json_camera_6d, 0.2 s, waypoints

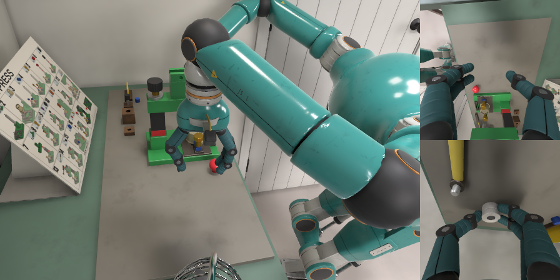R -100 -179 1158, -32 43 84, -82 32 -48, 24, tips 0 -20 144, 12 20 146, -12 21 146. L -17 46 586, -5 79 61, -99 3 -12, 56, tips 0 37 145, 12 -36 147, -12 -36 147. Base. Camera 599, 5 -79 -61
{"right": {"position": [-0.100, -0.179, 1.158], "rotation": [0.472, 0.845, -0.250, -0.820, 0.317, -0.476], "gripper": 0.024, "thumb": [0.000, -0.020, 0.144], "index": [0.012, 0.020, 0.146], "middle": [-0.012, 0.021, 0.146]}, "left": {"position": [-0.017, 0.046, 0.586], "rotation": [0.107, 0.610, -0.785, -0.993, 0.026, -0.115], "gripper": 0.056, "thumb": [0.000, 0.037, 0.145], "index": [0.012, -0.036, 0.147], "middle": [-0.012, -0.036, 0.147]}, "base": [0.000, 0.000, 0.000]}

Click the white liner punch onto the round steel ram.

{"right": {"position": [-0.100, -0.179, 1.158], "rotation": [0.473, 0.845, -0.250, -0.820, 0.318, -0.476], "gripper": 0.009, "thumb": [0.000, -0.001, 0.136], "index": [0.012, 0.003, 0.139], "middle": [-0.012, 0.005, 0.140]}, "left": {"position": [-0.017, 0.042, 0.584], "rotation": [0.107, 0.610, -0.785, -0.993, 0.026, -0.115], "gripper": 0.055, "thumb": [0.000, 0.035, 0.145], "index": [0.012, -0.034, 0.147], "middle": [-0.012, -0.034, 0.147]}, "base": [0.000, 0.000, 0.000]}
